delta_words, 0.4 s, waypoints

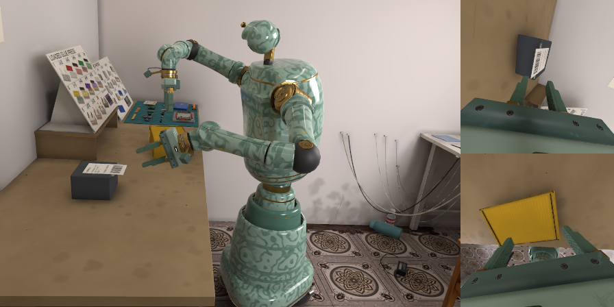R -225 366 1540, 4 99 -13, -27 14 95, 100. L -228 417 1081, -92 38 -6, -38 -92 0, 36. Base. Camera 528, 3 33 94, 100 -9 0

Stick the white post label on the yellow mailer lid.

R right 0 L right 1 down 1 near 13 tipaway 1 ccw 1 tipleft 2 B500500500
